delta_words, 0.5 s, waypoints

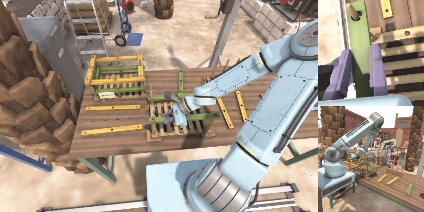R 30 581 361, -76 65 -7, -9 -1 100, 25. Base. Head -6 54. Camera 756, 0 81 58, 100 0 0

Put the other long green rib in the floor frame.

R right 1 down 59 tipaway 0 close 10 B500500500
